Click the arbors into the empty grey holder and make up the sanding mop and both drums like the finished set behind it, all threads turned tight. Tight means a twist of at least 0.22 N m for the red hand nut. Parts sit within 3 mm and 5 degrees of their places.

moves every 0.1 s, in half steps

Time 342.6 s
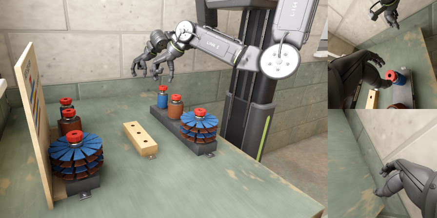C523 R473561501498600502414497551041t512512604i520566605m505566605r492534556l482533550e559513528 L501550444500600500588500452046t513490604i520431605m505432605r492466556l482467550e578522388

hold
hold
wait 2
L503504497t500497500i500501500m500501500
L503512497t500492500i500504500m500504500r500500498l500500499
L505522496t500497500i500501500m500501500r500500499l501500500
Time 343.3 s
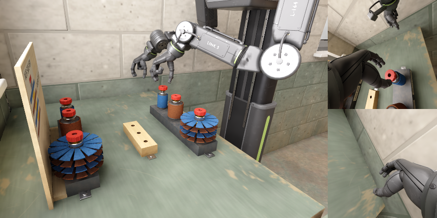C523 R473561501498600502414497550041t512512604i520566605m505566605r492534556l482533550e559513528 L501551444500600500588500452044t513489604i520432605m505432605r492466556l482467550e579522387

L505528496t500501500i500501500
L503528497m500499500r500500501
L502524499
L502518499
L502512499
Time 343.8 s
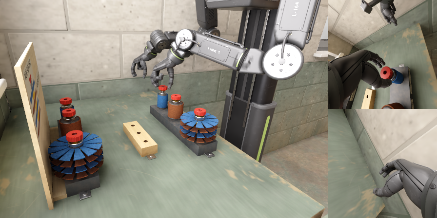C523 R473561501498600502414497550041t512512604i520566605m505566605r492534556l482533550e559513528 L501556444500600500588500452042t513488604i520434606m505433605r492466556l483467550e580522387

hold
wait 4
L502500499
L503500497
hold
hold
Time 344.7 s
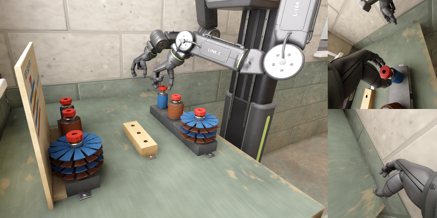C523 R473561501498600502414497550041t512512604i520566605m505566605r492534556l482533550e559513528 L501558443500600500588500452042t513488604i520434606m505433605r492466556l483467550e581522387

hold
Lt500497500i500503500m500503500
Lt500495500i500505500m500505500
Lt500495500i500505500m500505500
Lt500496500i500506500m500505500
Lt500496500i500506500m500505500
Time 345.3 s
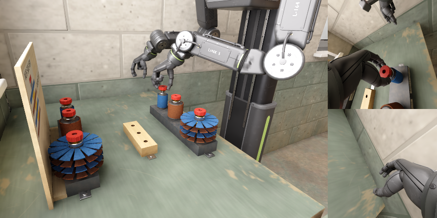C523 R473561501498600502414497550041t512512604i520566605m505566605r492534556l482533550e559513528 L501558443500600500588500452032t513483604i520439606m505439605r492466556l483467550e581522387

Lt500496500i500506500m500505500
Lt500501500i500500499m500505500
Lt500494499i499504499m500502499r500500499
Lt501487497i499508498m500505498r500500498l500500498
Lt501486497r500500497
L502500499501506502500t501488497
L503500500500542500500t501488497i499509498m500506498r500500498l501500498
L503500500500584500500r500500498
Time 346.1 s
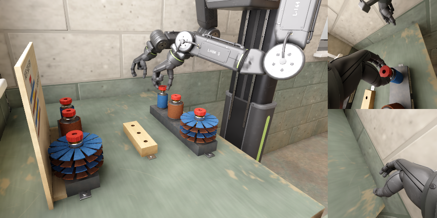C523 R473561501498600502414497550041t512512604i520566605m505566605r492534556l482533550e559513528 L501558443500600500584500446027t512481604i520441605m505442605r492467553l482467548e579521385

L502498499500614500500i499508498r500500498l501500498
L502498499502624499500t502485497i499509498m500507498r500500498l500500498
L502498499502626499500t503484497i499510498r500500498l500500498e386446455
L503498500502626499500t502482495i499511497m499508497r500500498l500500498
L504498502502626499500r500499498e373432495
